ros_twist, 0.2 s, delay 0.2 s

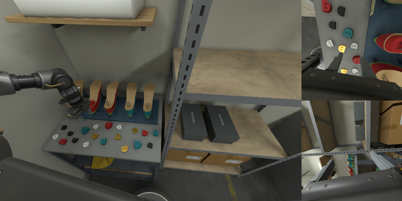R 76 -215 -25, 99 9 10, 11 -11 -99, 110. L 443 506 153, 0 1 -100, 100 -5 0, 54. Base. Camera 129 20 747, 67 16 -73, 23 -97 0

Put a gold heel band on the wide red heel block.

right_twist: {linear: {x: 0.000, y: 0.000, z: 0.000}, angular: {x: 0.00, y: 0.00, z: 0.00}}
right_gripper: {position: 0.110}
left_twist: {linear: {x: -0.057, y: -0.027, z: -0.189}, angular: {x: 0.03, y: -0.01, z: -0.10}}
left_gripper: {position: 0.054}
cmd_vel: {linear: {x: 0.000, y: 0.000}, angular: {z: 0.00}}
